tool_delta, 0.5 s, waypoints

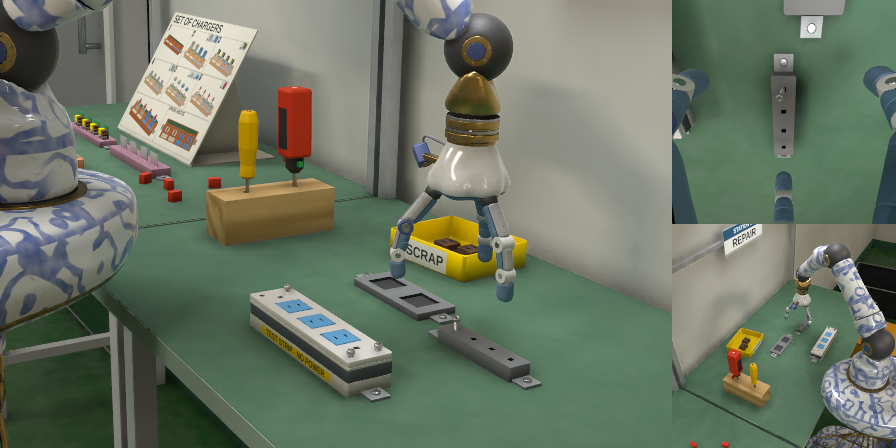R 154 373 1093, -1 100 0, 100 1 2, 133, tips 0 -72 147, 66 38 147, -66 38 147. Base. Camera 467, 1 28 96, 100 -3 0

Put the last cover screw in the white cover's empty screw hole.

R498501542500500500465t500511499i480489499m520489499
